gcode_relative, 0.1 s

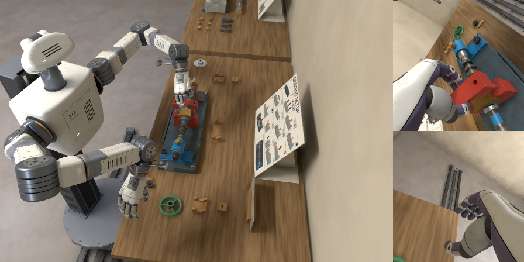R 494 -209 166, 1 0 -100, 1 -100 0, 56, tips 15 11 124, 21 83 126, 4 83 125, -12 83 122, -27 85 109. L 419 324 183, 26 8 -96, -25 97 1, 30, tips 17 -24 124, 24 -69 125, 7 -69 125, -10 -43 56, -22 -42 51. Base. Camera 886 -631 1145, -27 62 -74, 92 39 0

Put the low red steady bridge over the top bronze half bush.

T2 G91 G1 X0.0 Y0.0 Z0.0 A0.0 B0.0 C0.0 S14.8
